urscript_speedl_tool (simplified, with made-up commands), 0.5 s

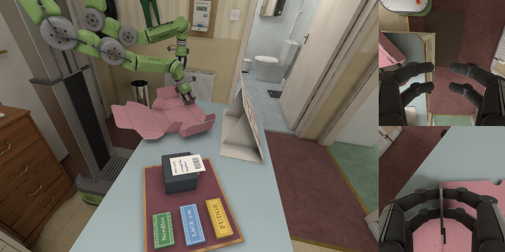R 36 521 949, 40 89 20, 45 0 -89, 0, tips 19 -7 129, 18 7 130, -18 7 130, -18 -7 130. L -35 384 1120, 0 100 0, 18 0 98, 23, tips 19 20 131, 18 -20 131, -18 -20 131, -18 20 130. Base. Camera 553, 4 61 79, 100 -6 0

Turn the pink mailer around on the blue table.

right: speedl(in_tool([-0.131, -0.145, -0.065, 0.46, -0.01, -0.90]), a=5)
right: rq_move(255)
right: set_thumb([0.000, 0.000, 0.000])
right: set_index([0.000, 0.000, 0.000])
right: set_middle([0.000, 0.000, 0.000])
right: set_ring([0.000, 0.000, 0.000])
left: speedl(in_tool([-0.001, 0.001, 0.001, 0.00, 0.00, 0.00]), a=5)
left: rq_move(207)
left: set_thumb([0.000, 0.000, 0.000])
left: set_index([0.000, 0.000, 0.000])
left: set_middle([0.000, 0.000, 0.000])
left: set_ring([0.000, 0.000, 0.000])
set_base([0.000, 0.000, 0.000])
